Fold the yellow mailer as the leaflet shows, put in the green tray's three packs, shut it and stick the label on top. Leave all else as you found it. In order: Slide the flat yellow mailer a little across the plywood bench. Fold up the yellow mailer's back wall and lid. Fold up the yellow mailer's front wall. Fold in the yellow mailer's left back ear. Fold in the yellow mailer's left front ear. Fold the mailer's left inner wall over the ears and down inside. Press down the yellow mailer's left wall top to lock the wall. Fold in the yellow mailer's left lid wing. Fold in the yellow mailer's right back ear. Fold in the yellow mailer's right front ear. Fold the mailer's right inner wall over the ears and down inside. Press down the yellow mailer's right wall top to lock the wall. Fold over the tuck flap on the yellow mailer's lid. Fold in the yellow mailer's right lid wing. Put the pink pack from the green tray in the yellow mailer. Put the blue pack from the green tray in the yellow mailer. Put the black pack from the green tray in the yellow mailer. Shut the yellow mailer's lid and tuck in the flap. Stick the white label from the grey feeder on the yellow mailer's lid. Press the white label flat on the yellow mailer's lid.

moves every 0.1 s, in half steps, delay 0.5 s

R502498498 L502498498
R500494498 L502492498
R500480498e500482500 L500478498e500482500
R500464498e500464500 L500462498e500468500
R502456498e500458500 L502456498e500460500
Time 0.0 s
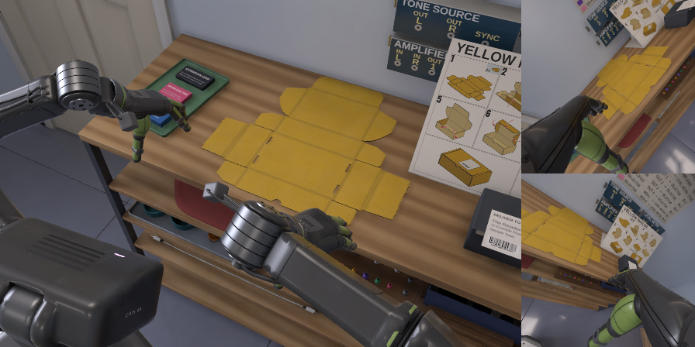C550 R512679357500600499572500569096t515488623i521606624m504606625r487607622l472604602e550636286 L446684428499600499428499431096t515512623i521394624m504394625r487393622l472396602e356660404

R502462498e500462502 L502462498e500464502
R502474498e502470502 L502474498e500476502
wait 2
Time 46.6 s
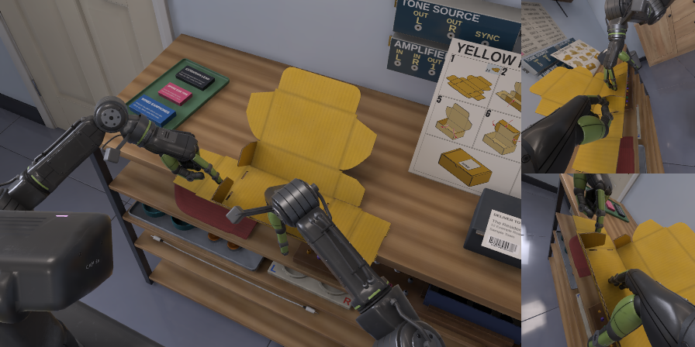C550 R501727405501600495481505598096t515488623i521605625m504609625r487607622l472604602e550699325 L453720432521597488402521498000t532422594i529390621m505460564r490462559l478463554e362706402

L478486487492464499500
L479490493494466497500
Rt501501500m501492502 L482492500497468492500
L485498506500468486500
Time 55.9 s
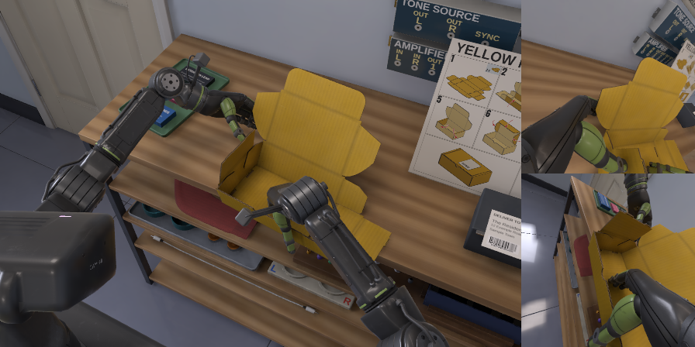C550 R503727406502600495471505596096t515488623i521605625m504605626r487607622l472604602e550698325 L491710458565548441450468419096t516507623i521394624m504393625r488393622l472396602e401701409

L496498469523478497500
Rt497500500 L503508474518480500500
L508516483512484504500t499501500
L510514489506492503500e499508494
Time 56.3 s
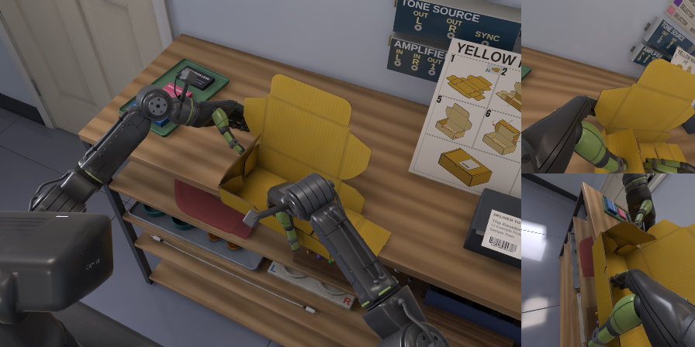C550 R504727406504600495463506593096t517488623i521605625m504606626r487607622l472604602e551698324 L488708450572553455458482411096t516507623i521394624m504393625r488393622l472396602e388711405

hold
Rm501503501
L504504497502500502500i499500500
Rm501502501
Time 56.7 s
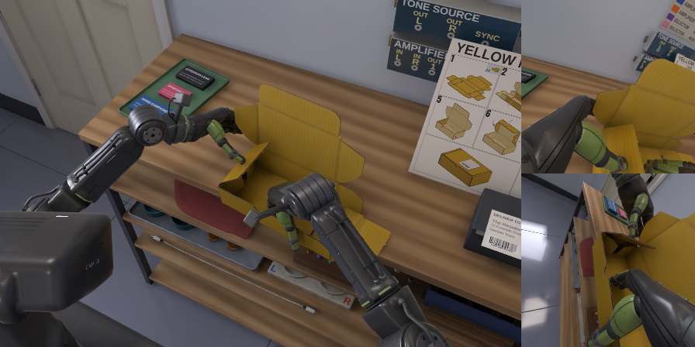C550 R504727406503600495462506592096t515488623i521605625m504607625r487607622l472604602e551698324 L487709446578557475472495404096t517505624i521394624m504393625r488393622l472396602e383716401

Lt498501500
Rm500502500
Rt500502500
hold
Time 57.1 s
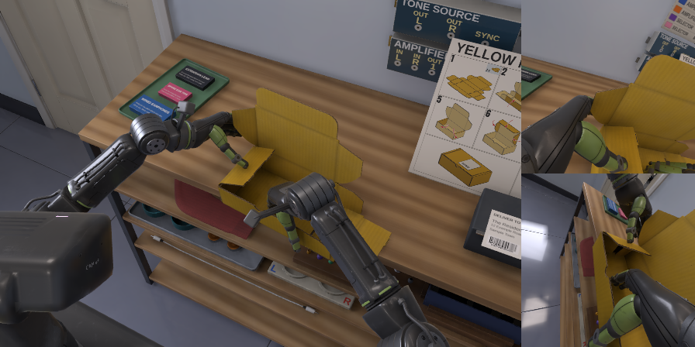C550 R504727406503600495462506592096t515487623i521605625m505608625r487607622l472604602e551698324 L487710446578558477475496403096t517506624i522394624m504393625r488393622l472396602e383716401

Rm500501501 Li501500500
R503512496494492499500 L501506492
R506512499494486499500t500499500 L498510486502498502500
Rm501501501 L500518486505494505500t498502499
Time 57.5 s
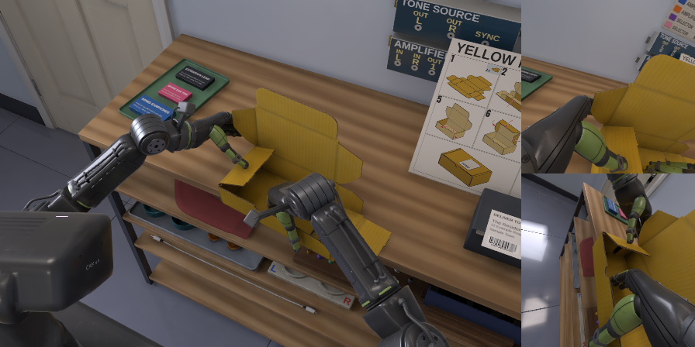C550 R504727406503600495462506592096t514487623i521605625m504608625r487607622l472604602e551698324 L487710446578558477475496403096t516506624i521394624m504393625r488393622l472396602e383716401

Rt500499500 L501526490509492505500
R503512496492498499500 L503532494509494505500
L500530498508496503500
Rt499500499 L496524499497490506500t497501500i500498499
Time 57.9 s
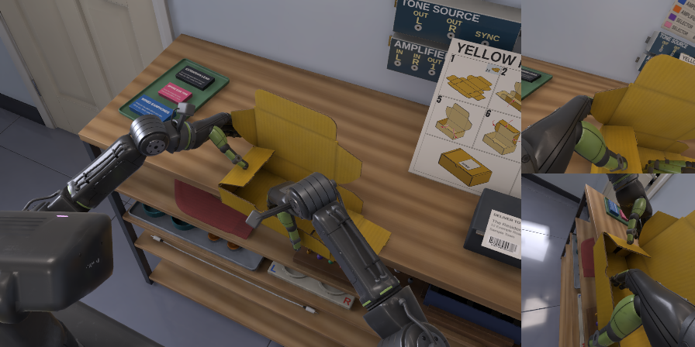C550 R504727406503600496459505591096t515489623i521605625m504607625r487607622l472604602e551698324 L487710445578558478475497403096t516505624i521395624m504393625r488393622l472396602e382716401

L492518501486480512500
Rm500500501 L490510501482474518500t496500500
Rt498501500 L488508500480474517500i500496499
Rt499502501 L486508500484472516500i500497499
